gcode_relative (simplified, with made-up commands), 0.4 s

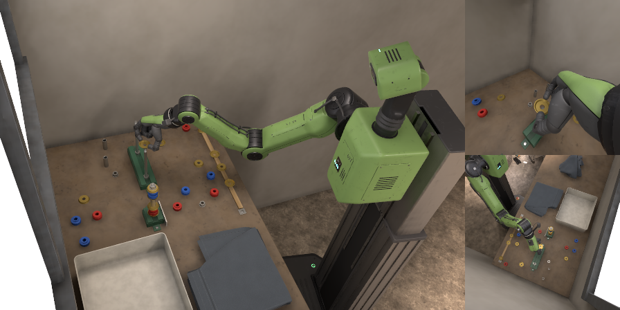R 657 -297 987, 31 24 -92, 61 -79 0, 19, tips 17 22 107, 17 68 108, 6 44 68, -10 41 60. Base. Camera 694 774 2109, -21 -65 -73, -98 18 11

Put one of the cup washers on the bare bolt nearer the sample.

G91 G1 X-0.9 Y-1.6 Z-17.8 A0.0 B0.0 C0.0 S15.7
